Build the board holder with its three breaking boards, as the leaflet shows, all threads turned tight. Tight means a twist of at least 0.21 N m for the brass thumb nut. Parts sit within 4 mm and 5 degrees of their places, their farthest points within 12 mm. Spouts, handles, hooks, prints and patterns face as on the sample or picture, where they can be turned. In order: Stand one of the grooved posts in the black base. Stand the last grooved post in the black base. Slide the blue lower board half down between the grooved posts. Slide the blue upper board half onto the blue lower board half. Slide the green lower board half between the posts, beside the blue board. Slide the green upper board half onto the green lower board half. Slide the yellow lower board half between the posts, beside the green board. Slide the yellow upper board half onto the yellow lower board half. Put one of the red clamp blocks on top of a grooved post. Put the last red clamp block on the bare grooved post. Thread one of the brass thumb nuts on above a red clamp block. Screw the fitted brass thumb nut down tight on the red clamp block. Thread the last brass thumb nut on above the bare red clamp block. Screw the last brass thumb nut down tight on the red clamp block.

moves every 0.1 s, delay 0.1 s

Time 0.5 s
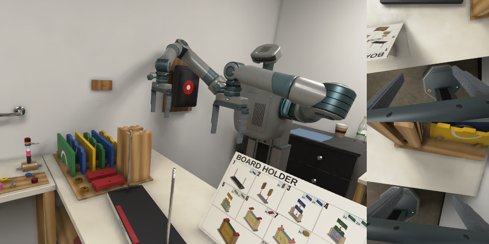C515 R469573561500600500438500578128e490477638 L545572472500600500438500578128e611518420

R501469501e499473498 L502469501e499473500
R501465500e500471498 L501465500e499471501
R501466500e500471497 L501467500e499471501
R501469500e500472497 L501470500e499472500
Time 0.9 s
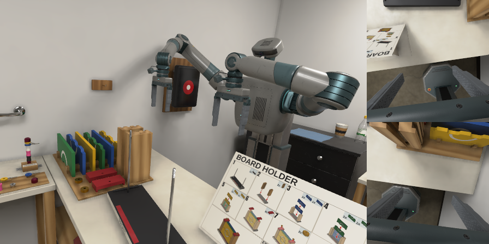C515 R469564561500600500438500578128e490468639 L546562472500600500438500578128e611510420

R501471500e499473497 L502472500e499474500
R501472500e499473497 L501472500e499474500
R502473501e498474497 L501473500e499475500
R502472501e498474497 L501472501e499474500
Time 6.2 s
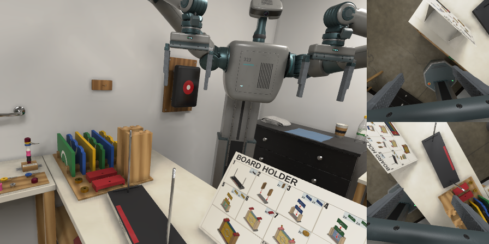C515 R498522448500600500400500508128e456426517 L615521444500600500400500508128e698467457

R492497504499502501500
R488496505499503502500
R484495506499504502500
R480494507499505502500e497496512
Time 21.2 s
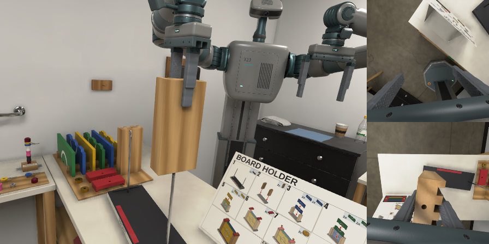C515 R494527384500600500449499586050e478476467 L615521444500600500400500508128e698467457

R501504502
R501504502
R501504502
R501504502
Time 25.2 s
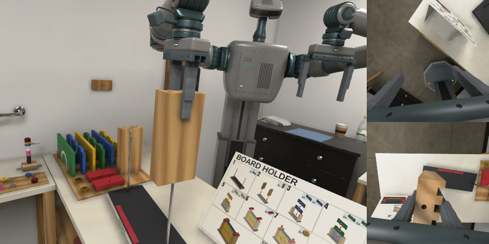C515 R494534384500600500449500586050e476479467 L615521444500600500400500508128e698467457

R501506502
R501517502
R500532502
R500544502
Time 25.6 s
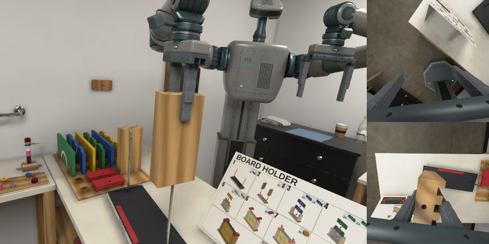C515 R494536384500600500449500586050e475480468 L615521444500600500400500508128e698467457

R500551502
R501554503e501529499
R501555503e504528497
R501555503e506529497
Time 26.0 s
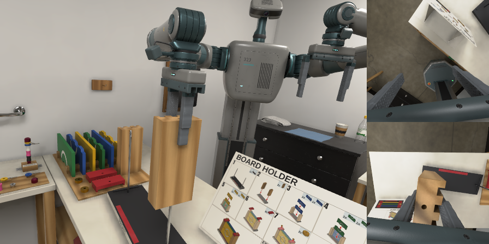C515 R494550384500600500449500586050e474489468 L615521444500600500400500508128e698467457

R501555502e508530498
R501555502e511531496
R501554502e512530497
R501552502e514529496
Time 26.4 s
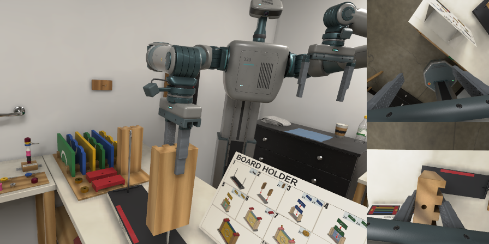C515 R494572384500600500449500586050e474499468 L615521444500600500400500508128e698467457

R501544502e514524496
R501534502
R501522502
R501514502
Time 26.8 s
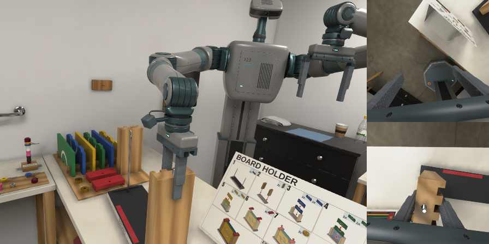C515 R494588384500600500449500586050e477507468 L615521444500600500400500508128e698467457

R500507502
hold
hold
hold
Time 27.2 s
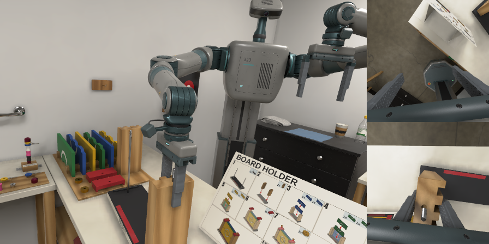C515 R494592384500600500449500586050e478509467 L615521444500600500400500508128e698467457

R501498502
hold
R501500502500500500516
hold
hold
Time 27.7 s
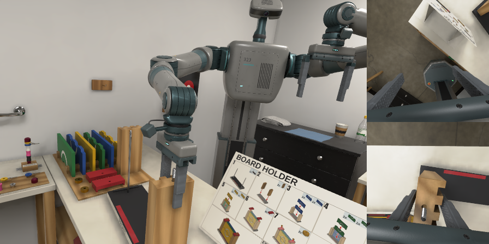C515 R494593384500600500449500586066e478510468 L616521444500600500400500508128e698467457

hold
R500493502
R500482502
R500465502
R501449502
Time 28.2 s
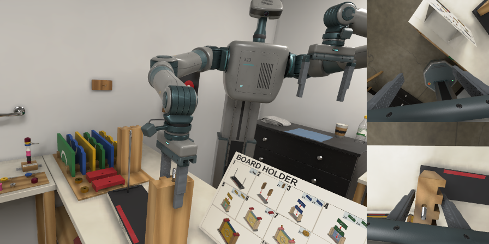C515 R494592384500600500449500586066e477509468 L616521444500600500400500508128e698467457

R499438505e492467500
R497432511
R490439524
R483452539500499500500
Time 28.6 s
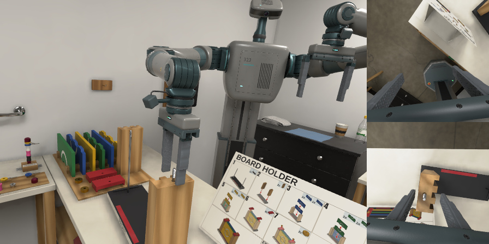C515 R493573385500600500449500586066e473499469 L616521444500600500400500508128e698467457

R476470553
R472485562501498500500
R471495566
R471501567501498500500e452499550
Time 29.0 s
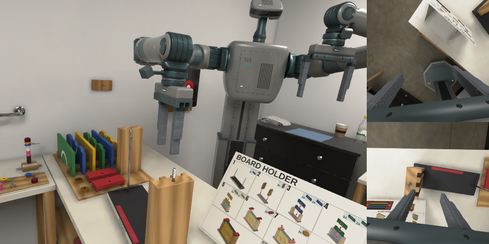C515 R487561400499600499448500585066e457494481 L616521444500600500400500508128e698467457

R471503567501498499500
R471503567501498499500
R471503567501498499506
R471504568501498500500
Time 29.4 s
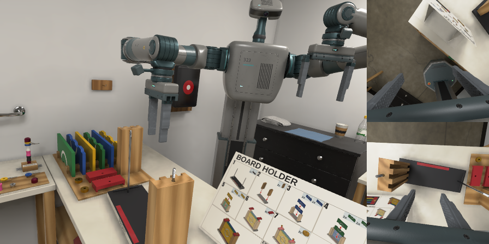C515 R478561421500600499446500584066e441493499 L615521444500600500400500508128e698467457

R471504568501498500500
R471505568501498500500
R471506567501498500500
R471508566501498500500
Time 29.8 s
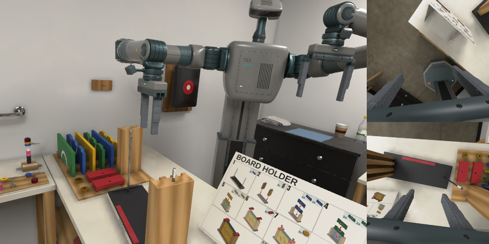C515 R468563443500600499444501583072e430494520 L615521444500600500400500508128e698467457

R472510566501498500500
R472510566501498500500
R472511566501498500500
R472511566501498500500
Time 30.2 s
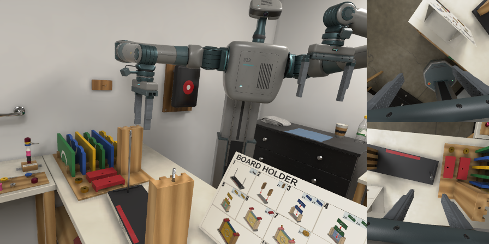C515 R459566465500600499442500582072e424494543 L615521444500600500400500508128e698467457

R472511566501498500500
R472511565500498500500
R472511565500498500500
R473511564500498500500e508489567
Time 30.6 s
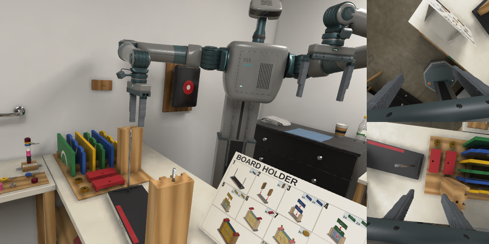C515 R450570487500600500440500580072e423490567 L615521444500600500400500508128e698467457

R476510558e510492560
R481508547
R487506532501499500500
R493503518
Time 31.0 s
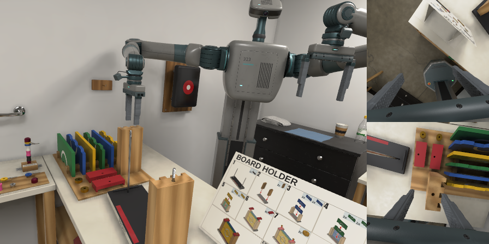C515 R442574506500600499439500579072e427487588 L615520444500600500400500508128e698467457

R498500507
hold
hold
hold
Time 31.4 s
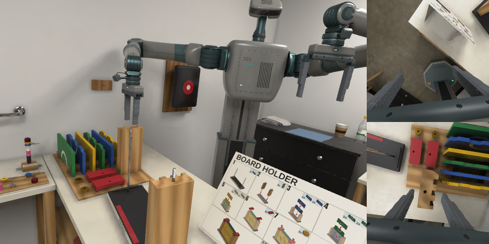C515 R440575510500600500438500579072e428486592 L615521444500600500400500507128e698467457

R501507502
R501517501
R501527501
R501533500
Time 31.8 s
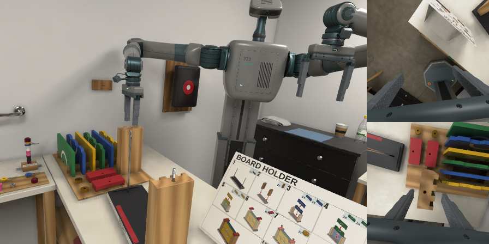C515 R440577510500600500438500579072e428486591 L615520444500600500400500508128e698467457

R501536501
R501536501
R501532502
R501526502
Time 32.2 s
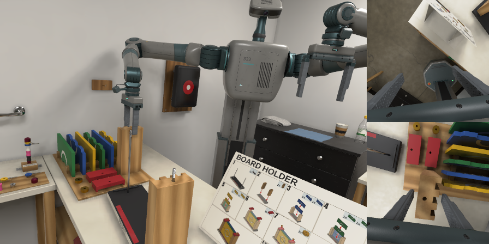C515 R440589510500600501438499579072e426487587 L615521444500600500400500508128e698467457

R502517501
R501508501
R501502501
hold
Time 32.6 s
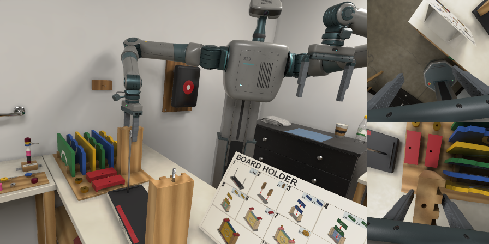C515 R440596510500600500438500578072e426487583 L615521444500600500400500508128e698467457

hold
hold
hold
R501499500
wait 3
R501499501500500500460
R501499501500500500460
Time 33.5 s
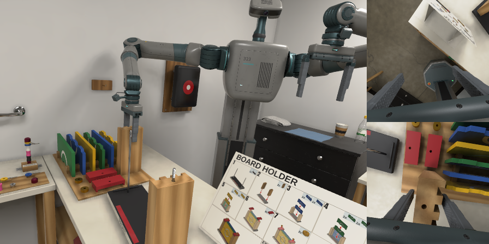C515 R440596510500600500438500579072e426487583 L615521444500600500400500508128e698467457

R501499501500500500460
R501499501500500500490
R501497501500500500490e500504501
R501488501500500500490
R501476501
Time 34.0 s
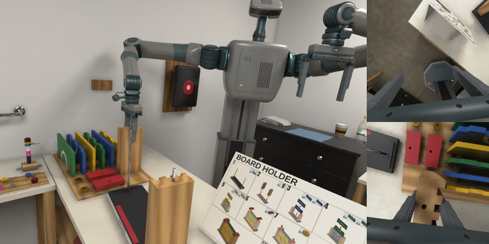C515 R440596510500600500438500579050e426487583 L615521444500600500400500508128e698467457

R501457500
R502441501
R502433501
R502432501e505498518
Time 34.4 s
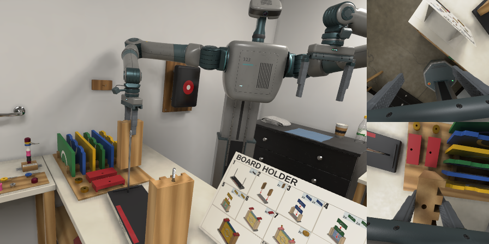C515 R440588510500600501438500579050e427487588 L615521444500600500400500508128e698467457

R501443500
R501456501
R501473501
hold
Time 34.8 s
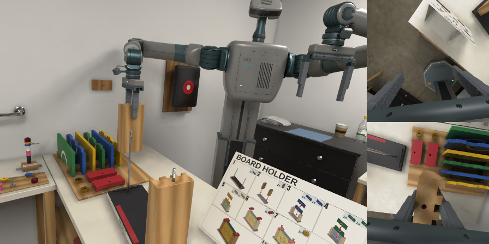C515 R440567510500600501438500579050e428486593 L615521444500600500400500508128e698467457

hold
hold
hold
R502493497499495500500
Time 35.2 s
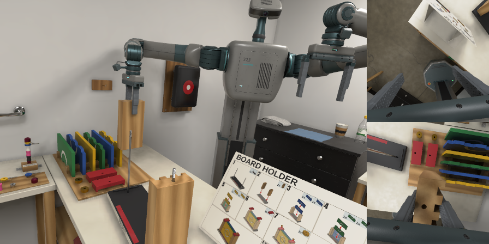C515 R440564510500600500438500579050e429486594 L615521444500600500400500508128e698467457

R503488494499489500500
R504482490500483500500
R504479488500479501500
R505477486500477500500
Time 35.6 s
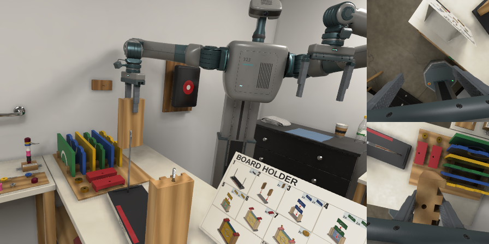C515 R440561508500600500431500572050e428486592 L615521444500600500400500508128e698467457

R505476486500476500500
R505476486499476500500
R505476485499476500500
R505476486499476500500e495507481
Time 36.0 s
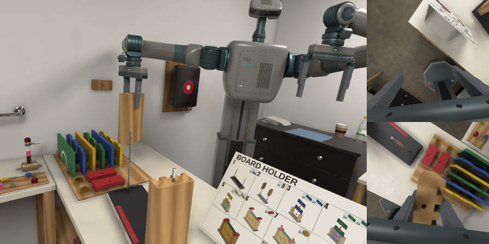C515 R441553503500600500412500548050e427486587 L615521444500600500400500508128e698467457

R505476485500475500500e496505478
R506476485500475501500e495505478
R505476486500475501500
R505475486499476500500
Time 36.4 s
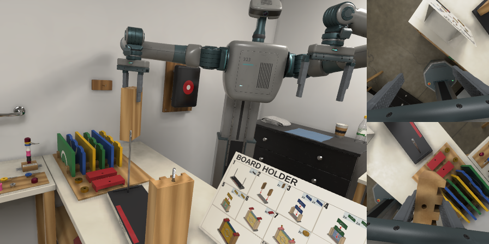C515 R443547497500600500402500521050e425487581 L615521444500600500400500508128e698467457

R505475486499476500500
R506476486499476500500
R505476486500476500500
R505476485500476500500
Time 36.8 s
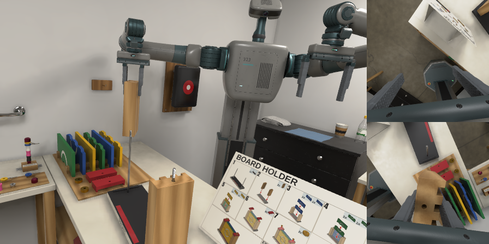C515 R444539492500600500400500494050e424488575 L615521444500600500400500508128e698467457

R505476485500475500500
R505476486499475501500
R506476486499475500500
R506476486499476500500
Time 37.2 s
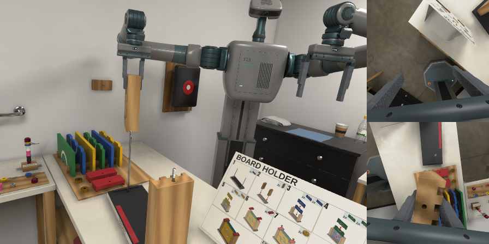C515 R445532487500600500406500466050e423488567 L615521444500600500400500508128e698467457

R506476486500476500500
R505476486500476500500
R505477486500476500500
R505479486500476500500
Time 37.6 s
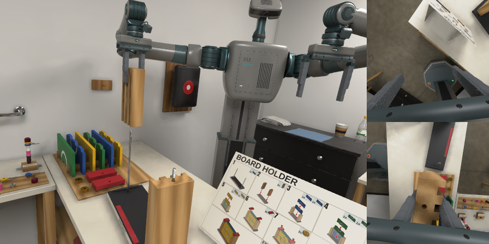C515 R446526483500600500417500444050e423487559 L615521444500600500400500508128e698467457

R505483486499476501500
R506488486499475501500
R505492486499475500500
R505495486500476500500
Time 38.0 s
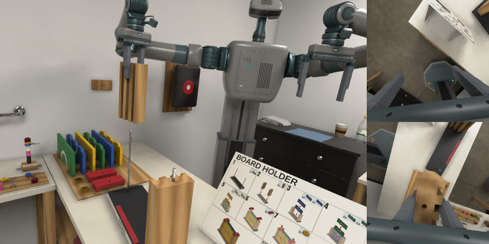C515 R447521477500600500436500423050e423487552 L615521444500600500400500508128e698467457

R505497486500476500500
R506498486500476500500
R506498486500476500500
R506497486500476500500e503498484
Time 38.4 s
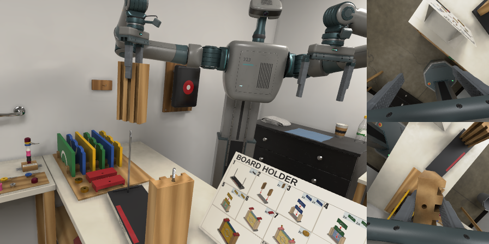C515 R448521472500600500463500407050e424487547 L615521444500600500400500508128e698467457

R505497486500476500500
R505497486499476500500
R505498486499475500500
R505498486499475501500
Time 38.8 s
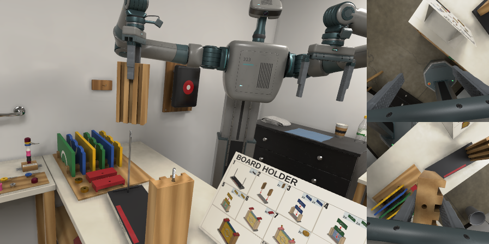C515 R449521467500600500487500401050e424486542 L615521444500600500400500508128e698467457

R505498486500476501500
R506499486500476500500
R506499486500476500500
R505500486500476500500
